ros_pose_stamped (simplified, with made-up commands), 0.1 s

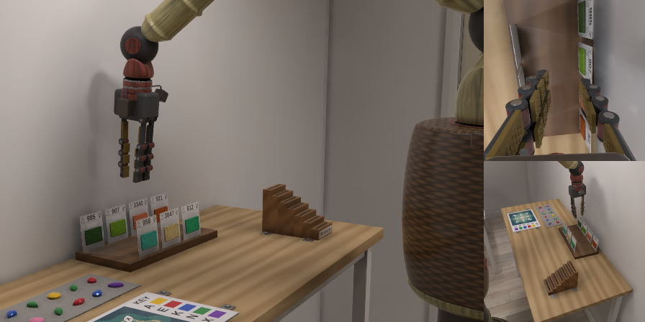R 745 280 988, 8 0 -100, 99 7 8, 36. Camera -361 1386 1268, 58 -80 -16, -81 -59 1
pose: {position: {x: 0.7445, y: 0.2801, z: 0.9877}, orientation: {x: 0.681, y: 0.731, z: 0.030, w: 0.030}}
gripper: {position: 0.0357}

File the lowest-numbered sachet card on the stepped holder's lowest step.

pose: {position: {x: 0.7732, y: 0.2836, z: 0.9571}, orientation: {x: 0.681, y: 0.731, z: 0.027, w: 0.030}}
